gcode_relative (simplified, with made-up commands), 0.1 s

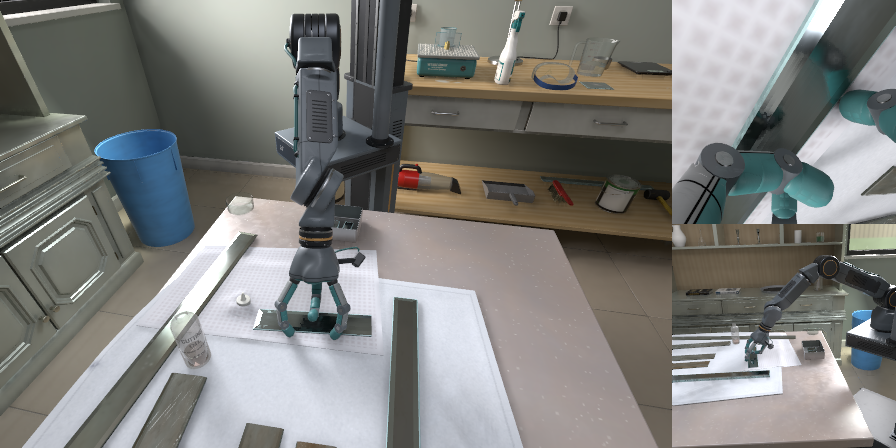R 458 612 9, 29 37 -88, 55 70 47, 58, tips 0 20 116, 39 23 147, -39 23 147. Camera 657 985 546, -45 -67 -59, -83 56 0

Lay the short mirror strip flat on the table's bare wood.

G91 G1 X-3.3 Y-3.8 Z0.3 A0.0 B0.0 C0.0 S57.1
